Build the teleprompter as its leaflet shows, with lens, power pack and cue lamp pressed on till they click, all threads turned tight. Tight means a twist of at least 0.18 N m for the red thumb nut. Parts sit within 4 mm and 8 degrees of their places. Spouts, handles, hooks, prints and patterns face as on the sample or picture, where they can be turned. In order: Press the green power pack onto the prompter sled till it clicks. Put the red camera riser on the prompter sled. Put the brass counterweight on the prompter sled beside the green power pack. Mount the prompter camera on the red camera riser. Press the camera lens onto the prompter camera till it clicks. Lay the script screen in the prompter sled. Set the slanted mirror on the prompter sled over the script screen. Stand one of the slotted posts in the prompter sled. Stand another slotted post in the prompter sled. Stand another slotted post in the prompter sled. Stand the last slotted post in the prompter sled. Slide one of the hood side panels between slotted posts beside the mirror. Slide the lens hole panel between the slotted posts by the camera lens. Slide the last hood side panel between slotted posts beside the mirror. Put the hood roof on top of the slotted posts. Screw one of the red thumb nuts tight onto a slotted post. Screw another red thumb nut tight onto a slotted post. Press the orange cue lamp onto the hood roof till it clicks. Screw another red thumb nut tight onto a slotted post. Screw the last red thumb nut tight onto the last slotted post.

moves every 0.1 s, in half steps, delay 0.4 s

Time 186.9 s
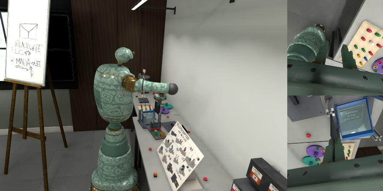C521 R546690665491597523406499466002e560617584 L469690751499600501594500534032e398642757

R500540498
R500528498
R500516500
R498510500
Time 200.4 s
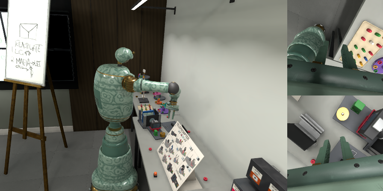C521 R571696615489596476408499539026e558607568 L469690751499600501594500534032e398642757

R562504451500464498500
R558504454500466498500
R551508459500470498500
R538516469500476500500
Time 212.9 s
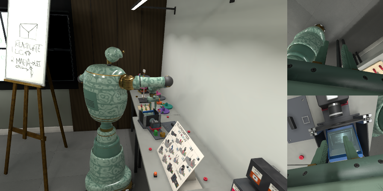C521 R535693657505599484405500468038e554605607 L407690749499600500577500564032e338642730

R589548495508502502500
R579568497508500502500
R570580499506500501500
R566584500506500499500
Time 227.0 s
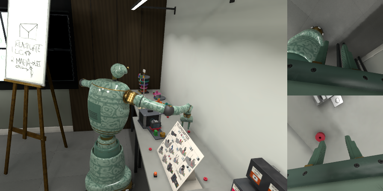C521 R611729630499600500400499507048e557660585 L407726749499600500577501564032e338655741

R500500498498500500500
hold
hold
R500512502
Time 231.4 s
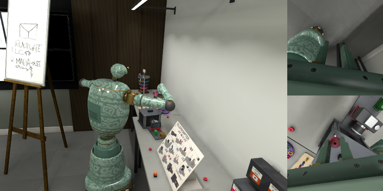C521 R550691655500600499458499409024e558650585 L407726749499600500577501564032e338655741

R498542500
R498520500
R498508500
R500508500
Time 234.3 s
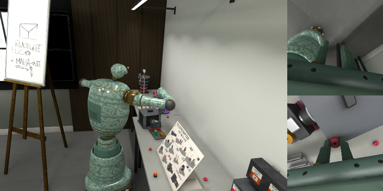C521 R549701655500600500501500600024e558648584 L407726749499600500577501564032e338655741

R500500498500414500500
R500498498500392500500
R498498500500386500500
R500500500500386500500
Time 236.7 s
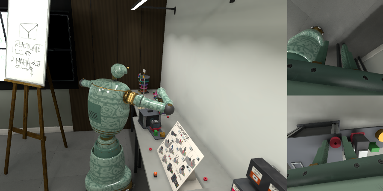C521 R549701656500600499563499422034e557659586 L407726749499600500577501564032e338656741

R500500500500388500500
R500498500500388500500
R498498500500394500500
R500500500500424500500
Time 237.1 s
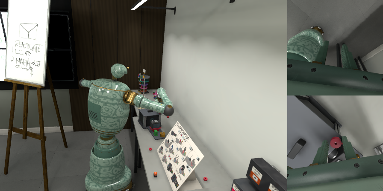C521 R549701655500600499599500484034e557661586 L407726749499600500577501564032e338656741

R500500500500458500480
R500500500500482500500
hold
R498500498
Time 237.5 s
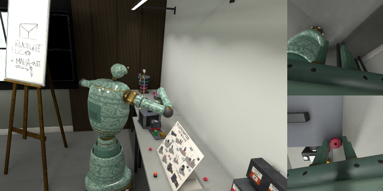C521 R549701656500600499579501562034e556666587 L407726749499600500577501564032e338656741

hold
hold
hold
hold
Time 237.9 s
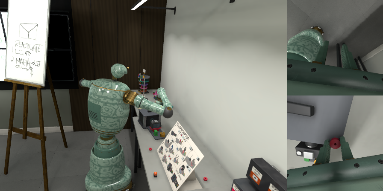C521 R549701656500600499574501568025e556666587 L407726749499600500577501564032e338656741

R498500500500544500500
R498500500500590500500
R498500498500610500500
R498500498500614500500
R498500498500614500500
R497500497500612500500
R496500499500612500500
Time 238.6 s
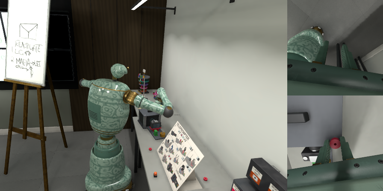C521 R549701656500600499590500543025e557664587 L407726749499600500577501564032e338656741

R496500499500614500500
R496500499500612500500
R496500499500612500500
R496500499500614500500
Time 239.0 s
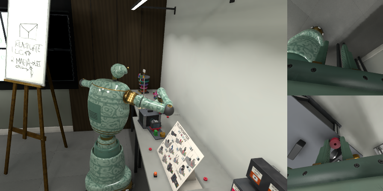C521 R549701656500600499593500464025e557660586 L407726749499600500577501564032e338656741

R494500499500614500500
R494500499500614500500
R494500501500612500500
R496500501500612500500
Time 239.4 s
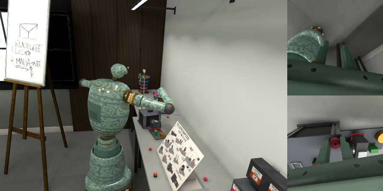C521 R549701655500600499538499408025e558656585 L408726749499600500577501564032e338656741

R496500501500612500500
R496500501500612500500
R496500501500614500500
R496500501500614500500
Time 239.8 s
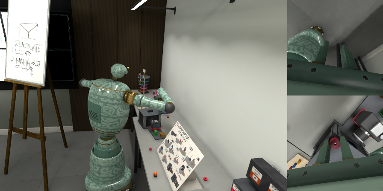C521 R549701655500600499450499414025e558653584 L408726749499600500577501564032e338656741

R495500503500614500500
R497500503500612500500
R497500503500612500500
R498500502500612500500
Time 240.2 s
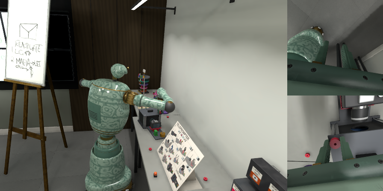C521 R549701655500600499406500467025e558651584 L408726749499600500577501564032e338656741

R498500502500614500500
R498500502500614500500
R500500502500614500500
R500500502500614500500
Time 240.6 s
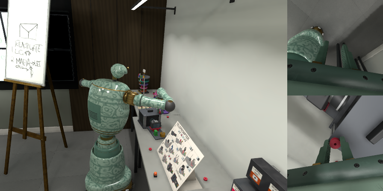C521 R549701655500600499411500545025e558650584 L407726749499600500577501564032e338656741

R500500502500606500510
R500500502500570500509
R500498500500524500500
R500498500500464500500
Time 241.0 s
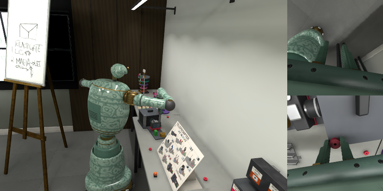C521 R549701655500600499472501596025e558648584 L407726749499600500577501564032e338656741

R500498498500414500500
R500500500500390500500
R498500500500386500500
R498500500500388500500
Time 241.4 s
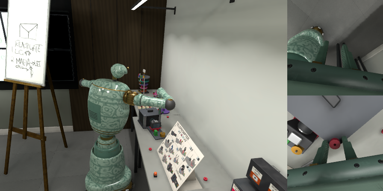C521 R549701656500600499522501597034e558647584 L407726749499600500577501564032e338656741

R500498498500388500500
R500500498500386500500
R500500500500386500500
R498500500500388500500
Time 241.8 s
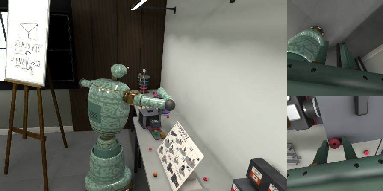C521 R549701656500600499453501588034e558649585 L407726749499600500577501564032e338656741

R498500500500388500500
R498500500500386500500
R500498500500386500500
R500498500500388500500
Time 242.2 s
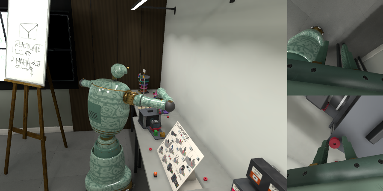C521 R549701655500600499403500526034e558651585 L407726749499600500577501564032e338656741

R500500498500386500500
R500500498500386500500
R500500500502388498500
R498500500502388500500
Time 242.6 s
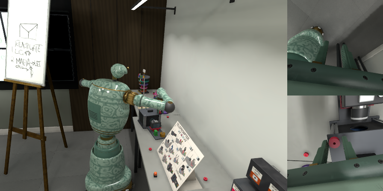C521 R549701656499600499415499447034e558653585 L407726749499600500577501564032e338656741

R498498500500388500500
R500498500500386500500
R500500500500386500500
R500500498500386498500
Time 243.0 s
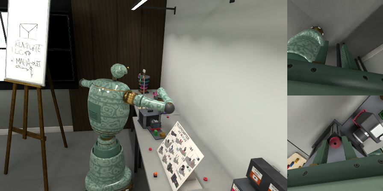C521 R549701656500600499482499402034e558655585 L407726749499600500577501564032e338656741

R500500498500388498500
R498500500500388500500
R498500500500386500500
R500498500500388500500
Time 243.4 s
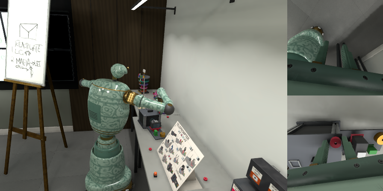C521 R549701656499600499568500427034e557659585 L407726749499600500577501564032e338656741

R500498498500386500500
R500500500500386500500
R498500500500392500500
R500500500500424500500
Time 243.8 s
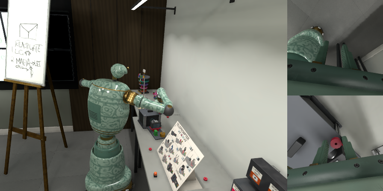C521 R549701656500600499600500490034e557662586 L407726749499600500577501564032e338656741

R500500498500460500480
R500500498500484500500
R498498500500494500500
hold
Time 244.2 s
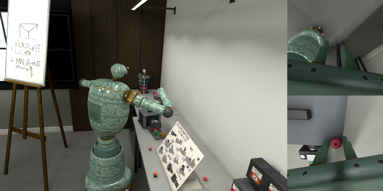C521 R549701656500600499575501566034e556666587 L407726749499600500577501564032e338656741

hold
hold
hold
R498498500500544500500
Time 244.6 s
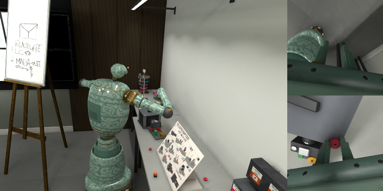C521 R549701655500600499561501579025e556667587 L408726749499600500577501564032e338656741

R498498500500588500500
R498498500500608500500
R498498500500608500500
R498498500500608500500
R498498500500608500500
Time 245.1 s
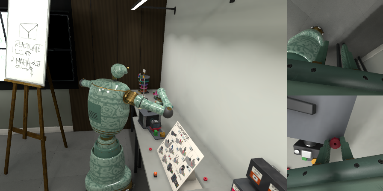C521 R549701656500600499575500566025e556666587 L408726749499600500577501564032e338656741

R496498499500610500500
R496498499500610500500
R496498499500608500500
R496498499500608500500
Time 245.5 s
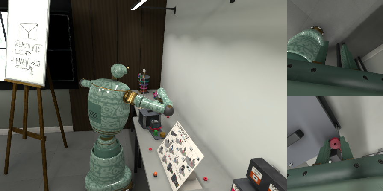C521 R549702656500600499599500484025e557660586 L407726749499600500577501564032e338656741

R496498499500610500500
R496498499500610500500
R496498499500608500500
R496498501500608500500
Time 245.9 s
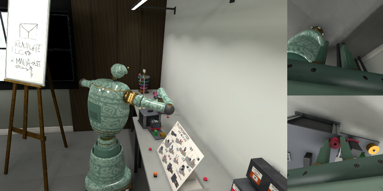C521 R549702655500600499559499419025e558657585 L408726749499600500577501564032e338656741

R496498501500608500500
R496498501500610500500
R496498501500608500500
R496498501500608500500
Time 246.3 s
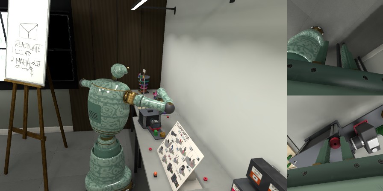C521 R549702655500600499494499400025e558655585 L408726749499600500577501564032e338656741

R496498501500608500500
R496498501500610500500
R498498502500610500500
R498498502500608500500
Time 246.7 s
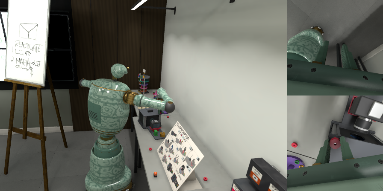C521 R549702655500600499425499434025e558653585 L408726749499600500577501564032e338656741

R498498502500610500500
R498498502500610500500
R498498502500610500500
R498498502500610500500
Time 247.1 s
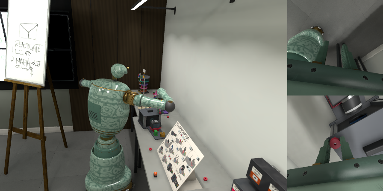C521 R549702655500600499400500506025e558651584 L407726749499600500577501564032e338656741

R498498502500610500500
R498498502500608500500
R498498502500608500500
R498498502500602500500
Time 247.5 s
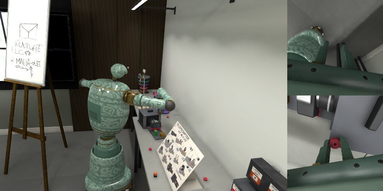C521 R549702655499600499441500581025e558648584 L407726749499600500577501564032e338656741

R498498502500566500500
R498498500500528500500
hold
hold
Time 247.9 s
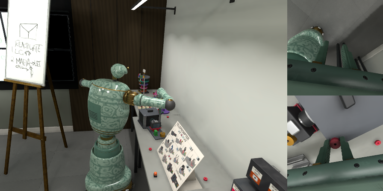C521 R549702655499600499505501600025e558647584 L407726749499600500577501564032e338656741

R498498500500500500510
R498498500500500500509
hold
R500500500
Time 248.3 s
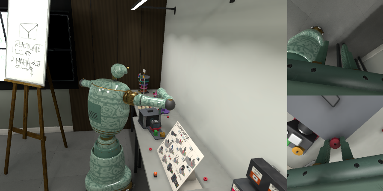C521 R549702655500600499525501597025e558647584 L407726749499600500577501564032e338656741

R500500500500492500500
R500500500500456500500
R500498500500416500500
R500498500500396500500
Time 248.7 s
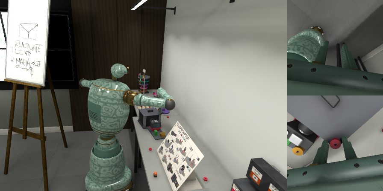C521 R549702655500600499525501597034e558647584 L407726749499600500577501564032e338656741

R500500498500392500500
R500500498500392498500
R500500500500392498500
R498500500500392500500
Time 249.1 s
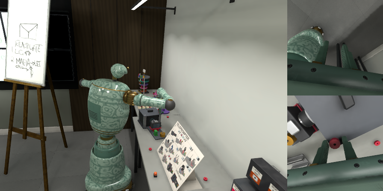C521 R549701656499600499485501599034e558647584 L407726749499600500577501564032e338656741

R500498500500392500500
R500498498500392500500
R500500498500394500500
R498500500500392500500
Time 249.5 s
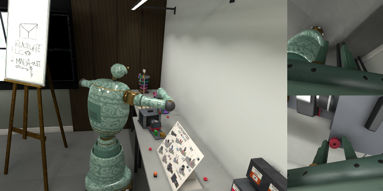C521 R549702656500600499419500559034e558649584 L407726749499600500577501564032e338656741

R498500500500390500500
R500498500500392500500
R500498500500394498500
R500500500500392498500
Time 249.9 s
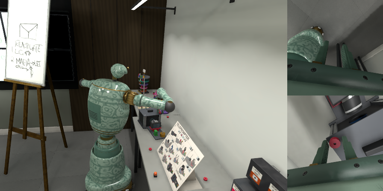C521 R549702655500600499401499484034e558651584 L407726749499600500577501564032e338656741

R498500500500392500500
R500500500500392500500
R500500498500390500500
R500498498500392500500
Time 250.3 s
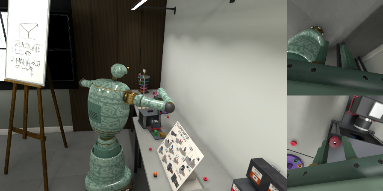C521 R549702656500600499441499419034e558653585 L407726749499600500577501564032e338656741

R498498500500394500500
R498500500500392500500
R500500500500390500500
R500500500502392500500
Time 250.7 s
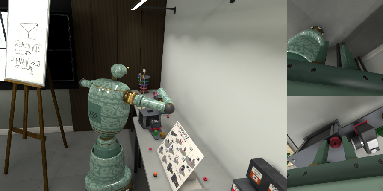C521 R549702655499600499517499401034e558656585 L407726749499600500577501564032e338656741

R500500500502392500500
R498498498500392498500
R498498498500392498500
R498500500500392500500
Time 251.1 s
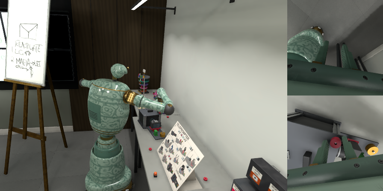C521 R549702656499600499587500451034e557659586 L407726749499600500577501564032e338656741

R500500500500398500500
R502500500500426500500
R500500500500460500480
R498500500500484500500
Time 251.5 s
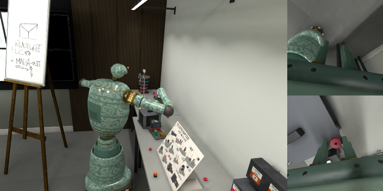C521 R549701655500600499598500518034e557662586 L407726749499600500577501564032e338656741

R498498498500494500500
hold
hold
hold
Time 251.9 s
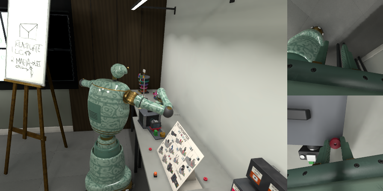C521 R549702656500600499580500560024e556665586 L407726749499600500577501564032e338656741

hold
R498498500500544500500
R498498500500586500500
R498498498500604500500
R498498498500606500500
R498498498500606500500
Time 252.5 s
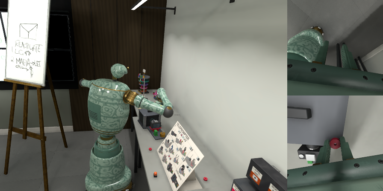C521 R549702656500600499579500561024e556665586 L407726749499600500577501564032e338656741

R497498497500608500500
R496498499500608500500
R496498499500608500500
R496498499500606500500
